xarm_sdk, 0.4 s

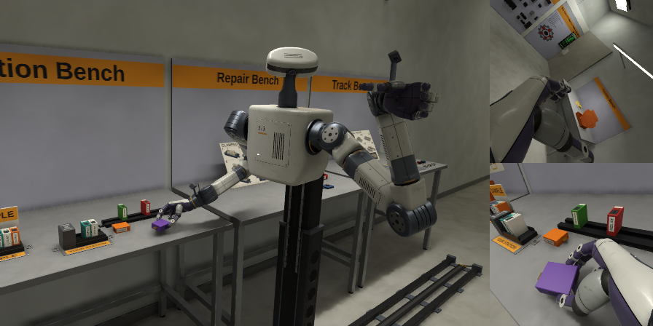R 284 -440 44, 73 8 -67, 18 -98 8, 46, tips 15 17 124, 24 78 125, 6 78 125, -10 40 59, -21 40 54. L 431 527 655, 100 -5 8, -5 -100 1, 96, tips 15 12 123, 21 -106 124, 4 -106 125, -13 -107 122, -28 -104 102. Camera 1144 797 654, -72 -66 -22, -68 73 4
right.set_servo_cartesian([284.2, -439.6, 44.1, 173.2, -47.2, 15.4])
right.set_gripper_position(410)
right.move_thumb(14.7, 16.6, 124.3)
right.move_index(24.0, 77.8, 125.3)
right.move_middle(6.1, 78.0, 125.0)
right.move_ring(-9.5, 40.5, 59.1)
right.move_little(-21.3, 39.9, 53.8)
left.set_servo_cartesian([431.1, 527.5, 655.0, 6.8, -85.7, 170.6])
left.set_gripper_position(850)
left.move_thumb(15.0, 12.0, 123.1)
left.move_index(21.1, -105.6, 124.2)
left.move_middle(4.0, -106.2, 125.3)
left.move_ring(-12.6, -106.9, 121.5)
left.move_little(-28.1, -104.4, 102.2)

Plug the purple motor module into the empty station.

right.set_servo_cartesian([305.4, -445.0, 74.6, 154.9, -43.5, 41.2])
right.set_gripper_position(282)
right.move_thumb(19.2, 60.9, 107.3)
right.move_index(21.9, 54.0, 119.3)
right.move_middle(5.4, 55.1, 117.1)
right.move_ring(-10.0, 41.9, 56.3)
right.move_little(-21.2, 40.9, 52.1)
left.set_servo_cartesian([431.1, 527.6, 655.0, 7.0, -85.7, 170.4])
